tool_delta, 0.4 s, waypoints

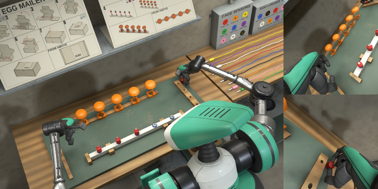R 115 1281 1339, -1 100 -1, -46 0 89, 10, tips 17 29 106, 18 64 108, 6 44 74, -10 40 66, -21 39 60. L -391 1125 876, 0 100 0, 3 0 -100, 17, tips 17 -25 106, 17 -70 108, 6 -44 74, -10 -40 66, -21 -39 59. Base. Camera 1306, -6 71 70, 100 9 0

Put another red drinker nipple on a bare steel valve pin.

R500500500500500499495t500504498i501494497m500500498r500500498l500501498 L500500500500500500501t500500500i500500500m500500500r500500499l500500500 B500499500
